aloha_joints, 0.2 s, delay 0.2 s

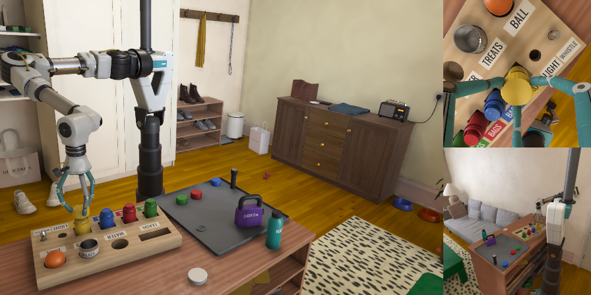R joints 79 99 -101 115 81 -69 -151, 340 -588 129, 0 0 -100, -98 18 0, 46, tips 0 -29 198, 25 15 199, -25 14 199. Torso joints 446. Base. Camera 1262 -1061 738, -56 75 -35, 78 62 8
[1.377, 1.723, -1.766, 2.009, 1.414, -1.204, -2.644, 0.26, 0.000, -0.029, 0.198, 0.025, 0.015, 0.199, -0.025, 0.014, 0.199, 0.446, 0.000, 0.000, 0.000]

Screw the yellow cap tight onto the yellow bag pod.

[1.370, 1.723, -1.773, 2.009, 1.408, -1.191, -2.642, 0.18, 0.000, -0.015, 0.195, 0.005, 0.004, 0.193, -0.005, 0.003, 0.192, 0.446, 0.000, 0.000, 0.000]
